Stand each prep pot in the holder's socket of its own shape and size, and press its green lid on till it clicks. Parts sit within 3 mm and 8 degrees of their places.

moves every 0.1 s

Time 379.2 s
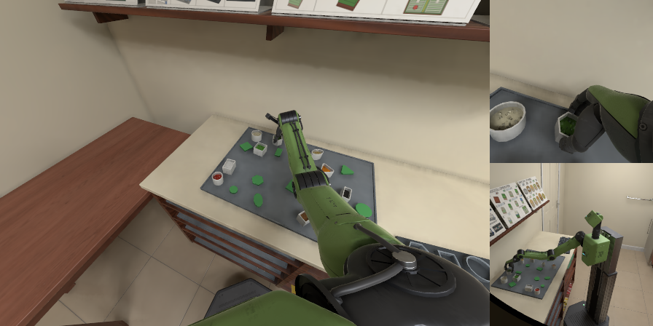C548 R546639416479597514557500582044t515515625i524575626m506575626r490540566e549604316 E482548

Rt500501500i500499500m500499500
Rt500509499i500497499m500497499r500500498
R500498500t501517497i499493498m500493497r500500497
R500487500t501522496i499491498m500491497r500500497
R500472498501501500500t501520496i499491498r500500497
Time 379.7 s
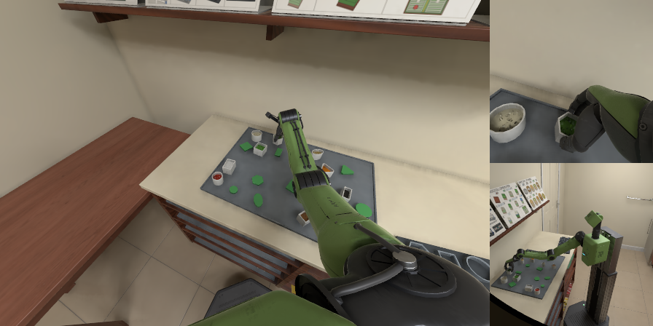C548 R546636416479597514557500582042t515517624i523574625m507574625r490540563e549604316 E482548

R502462488501503500500t501521495i499489498m499489497r500500497
R505462475500506500500r500500497
R509475461499508500500t502521496r500500497
R512489452500510500500
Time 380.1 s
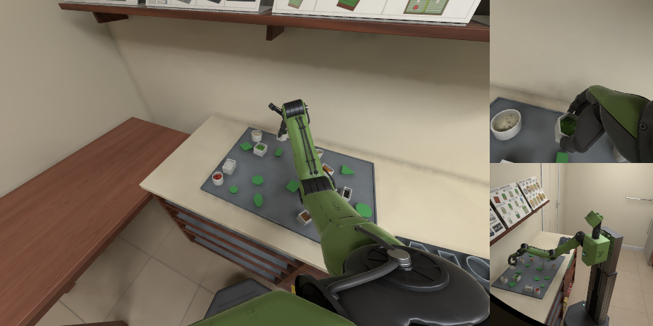C548 R549623405481597517564500577041t515517624i523574625m506574625r490540560e554607313 E482548

R512499451499510500500r500501497
R510500459499508499500
R505500475
R501501490499502500500r500501499
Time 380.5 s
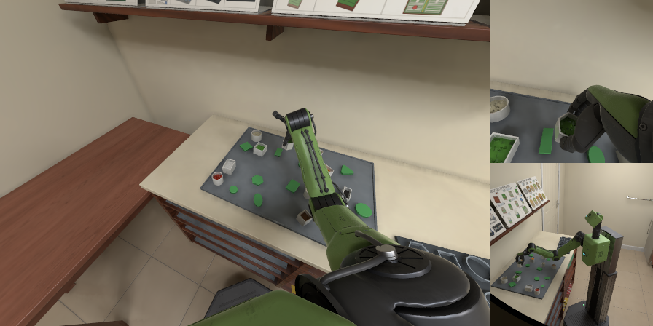C548 R552623391483597519571499570041t515517624i523574625m506573625r490541557e562615304 E482548

R499501499
hold
Rr500501499
hold
hold
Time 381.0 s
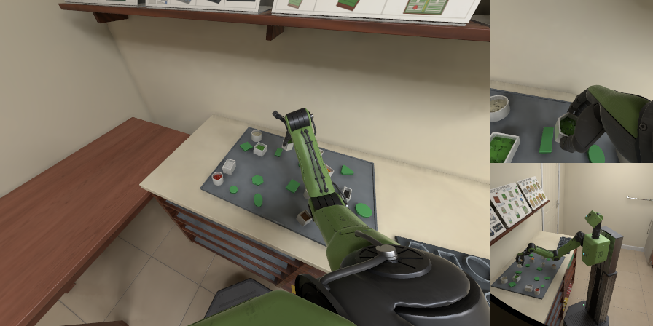C548 R552623391483597518572500570041t515517624i523574625m506573625r490543556e562615304 E482548

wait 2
B498500497
B491500488
B480500473
B470501457
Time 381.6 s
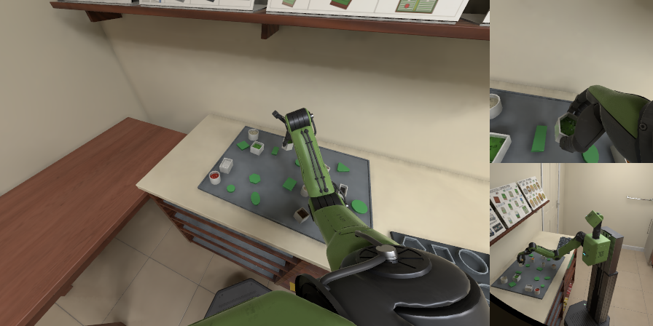C548 R552624391483597517572500570041t515517624i523574625m506573625r490543556e562615302 E482548

R503497496 B461502444
B454503435
B448503429
B445504424
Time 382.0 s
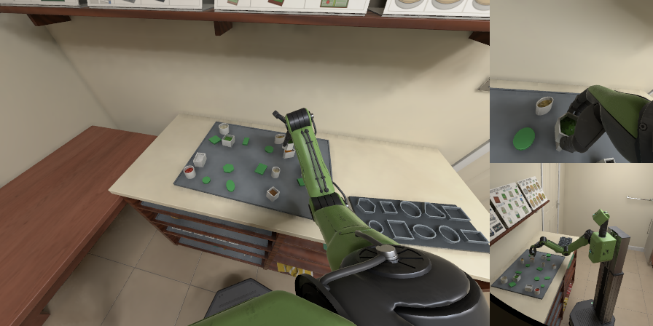C548 R552624391483597518572500570041t515517624i523574625m506573625r490543556e565615299 E482548

R500498498 B443504421
B445504424
B447504429
B453503436
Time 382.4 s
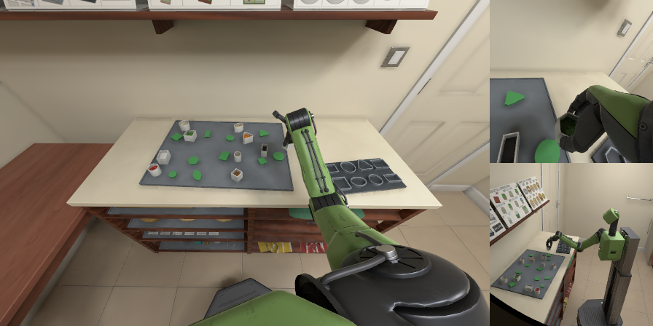C548 R552623391483597518572500570041t515517624i523574625m506573625r490543556e564615300 E482548

R498500501 B460502446
B469502457
B479501470
R499501502 B489501485
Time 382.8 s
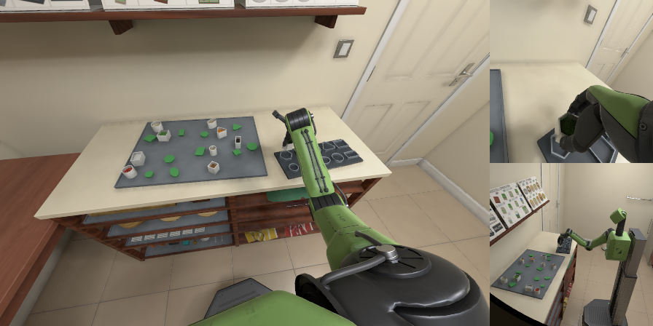C548 R552623391483597518572500570041t515517624i523574625m506573625r490543556e561615304 E482548

R497501502
hold
hold
hold
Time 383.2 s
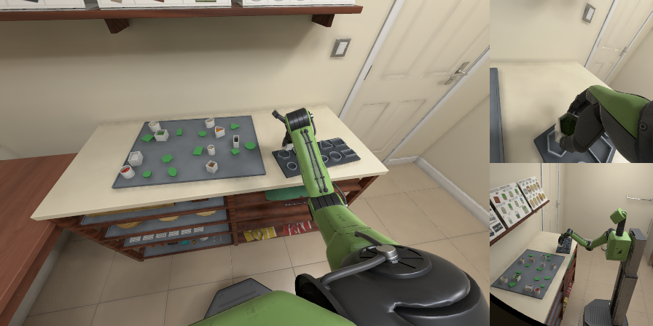C548 R551624391483597518571500570041t515517624i523574625m506573625r490543556e562615303 E482548

hold
hold
hold
R498509501500499500500 B500500500
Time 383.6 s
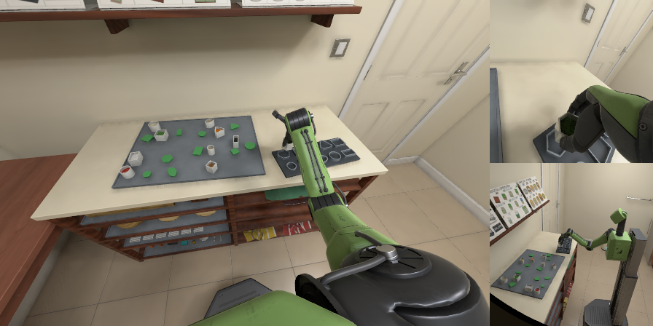C548 R551623391483597518571500570041t515517624i523574625m506573625r490543556e562615304 E482548

R496518501500497500500
R496522501500496500500
R497519501500497499500
R499516501
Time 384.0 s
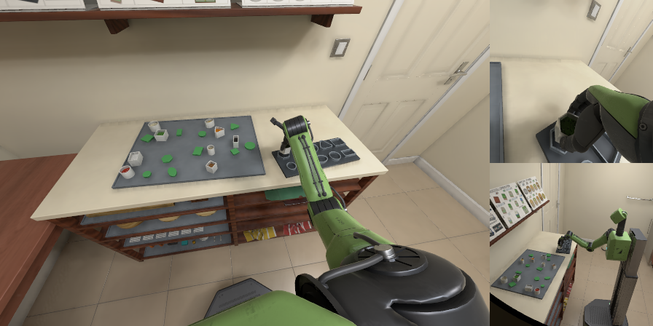C548 R550631392483597517568500573041t515517624i523574625m506573625r490543556e561617301 E482548

R500513500500500500500
R500512500500500501500t500522495m500490497
R499512500
R499511500
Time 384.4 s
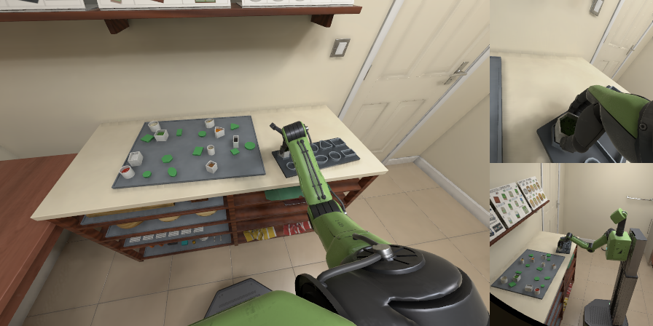C548 R550637392482597517568500573041t514517624i523574625m506574625r490543556e561619299 E482548

R500508500
R500505499
R500502499t502521495
hold
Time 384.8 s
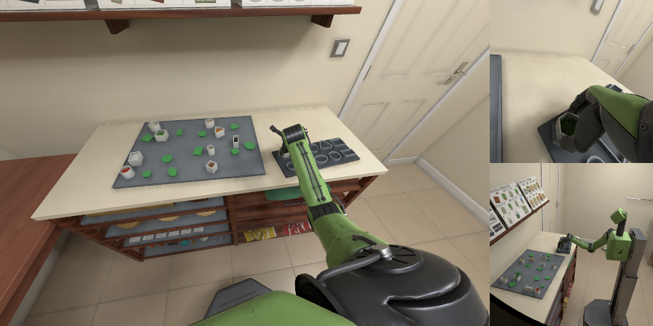C548 R550639392481597517568500573041t514517624i523574625m506574625r490543556e561620299 E482548

hold
R500501500t501511499i500495499m500495499
R500500500t500500501i500501500m500500501
Rt500499500i500502500m500502500
R500498500t500498500i500503500m500503500
R500486499500501500500t500497499i500504500m500504499
R503472497501503500500t500496500i500505500m500505500r500499502
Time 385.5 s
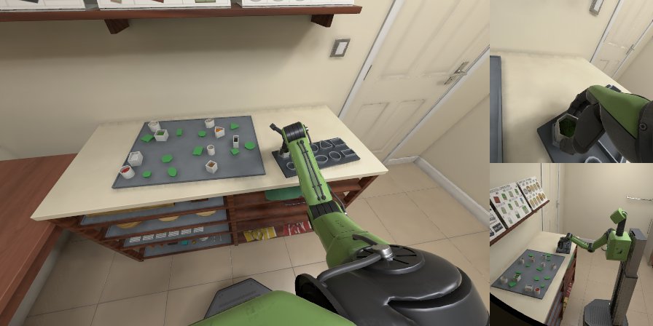C548 R550635391482597517569500573049t514514624i524578625m506578625r490543556e561619299 E482548

R511468487501509501500t500498500r500498506
R520474475501515502500r500497507
R527485467502518501500t501500500r500498506
R529495465502519501500r500500504
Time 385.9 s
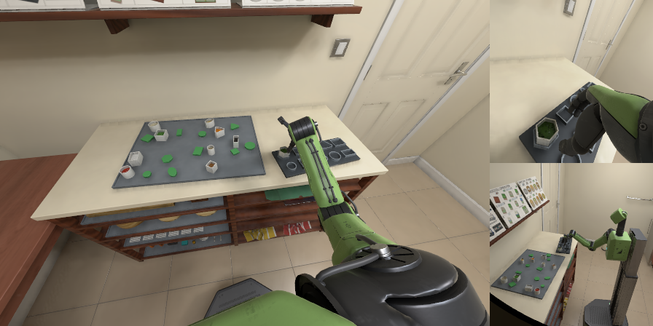C548 R559626382485596523582499557054t515512624i524581625m506581625r490540563e568618297 E482548

R528500465502519500500r500500503
R524500469501517500500
R515500481501511500500
hold
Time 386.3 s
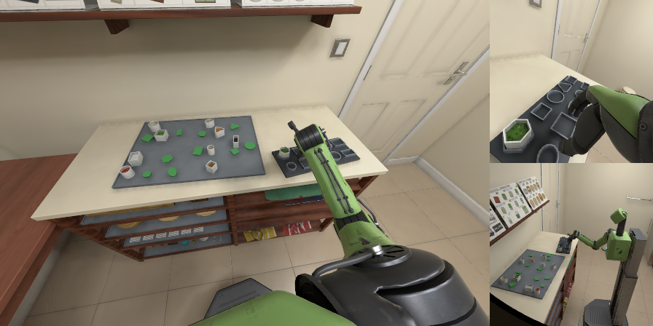C548 R567626372489595529592499539054t515512624i524581625m506581625r490540566e578618291 E482548

R501501499
hold
B500500501
B499500507
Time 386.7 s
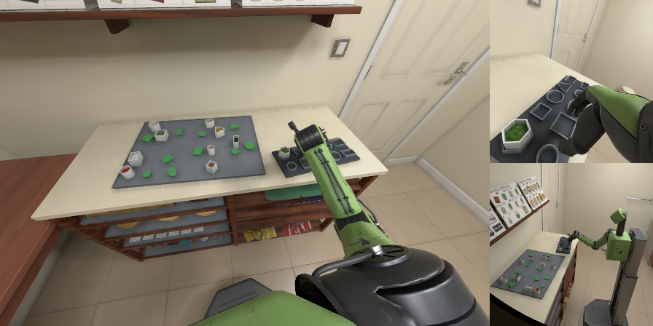C548 R567626371489595528592499539054t515512624i524581625m506581625r490540566e578618290 E482548

B498500518
B497500532
B496500545
R499500501 B494500557
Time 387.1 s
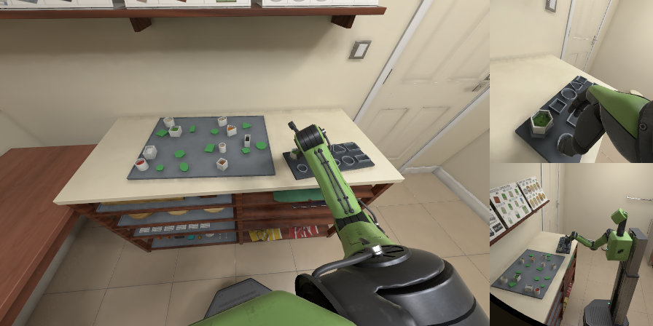C548 R567626371489595528592499539054t515512624i524581625m506581625r490540566e578618290 E482548

B493500566
R499499500500499500500 B492500574
B492499579
B491499582
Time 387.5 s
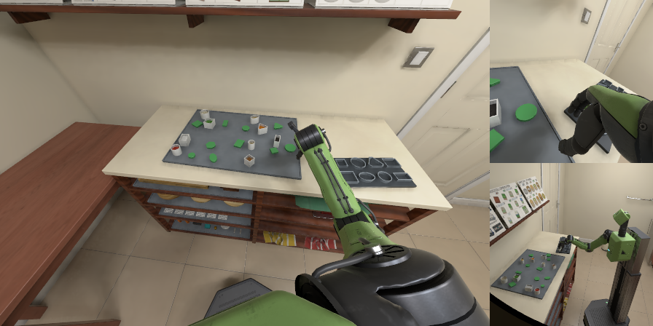C548 R566626372489595528592499540054t515512624i524581625m506581625r490540566e580618288 E482548

R499500500 B491499582
B491499579
B492500574
B493500568
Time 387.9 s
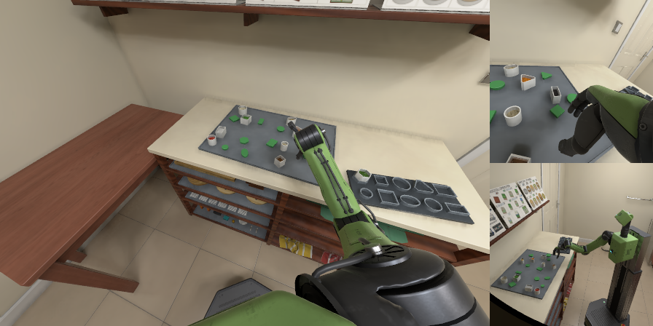C548 R566626372489595528592499540054t515512624i524581625m506581625r490540566e579618289 E482548

B494500559
R501500500 B495500548
B496500535
R501500499 B497500522
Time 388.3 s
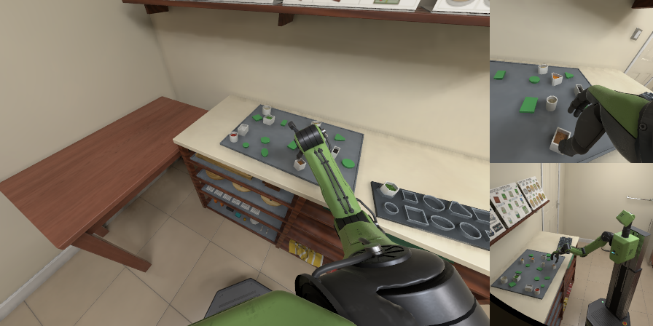C548 R567626372489595528592499540054t515512624i524581625m506581625r490540566e578618290 E482548

R501500499500500500500
hold
hold
hold
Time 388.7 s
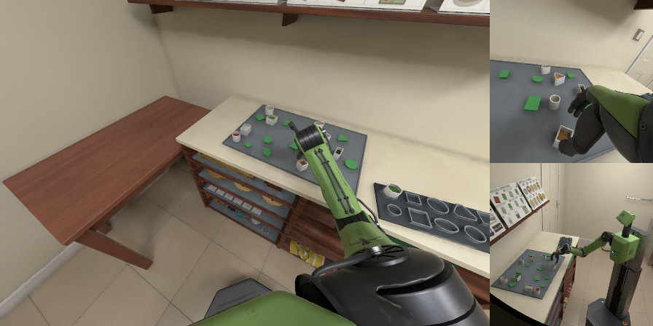C548 R567626371490595528592498540054t515512624i524581625m506581625r490540566e578618290 E482548

hold
R500508500t500501500 B500500500
R501516500
R501519500499499500500
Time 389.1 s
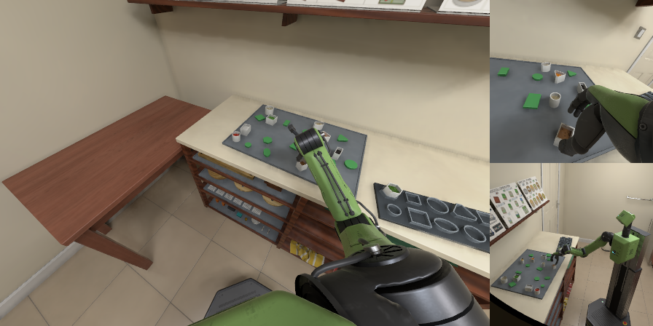C548 R567630371489595528592499540053t515513624i524581625m506581625r490540566e578618289 E482548

R501517500
R500510500
R500504500500500500500
hold
hold
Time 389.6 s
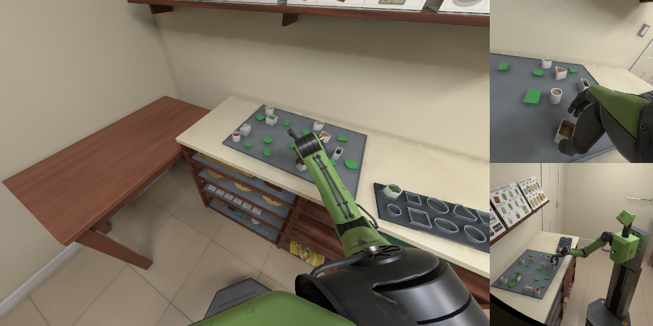C548 R567634372489596527591499541053t515513624i524581625m506581625r490540566e578620287 E482548

R499507500500499501500t500505500i500495500m500495500
R499514500
R499515500500499501500t500505500i500495500m500495500
R500510500t500504500i500495500m500495500
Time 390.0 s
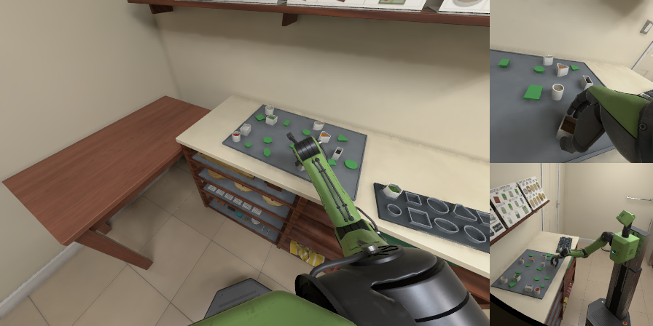C548 R567638372487595527591500542043t515518624i524576625m506575625r490540566e578621285 E482548

Rt500504500i500495500m500495500
Ri500495500m500495500
Rt500504500i500495500m500495500
Rt500504500i500495500m500495500
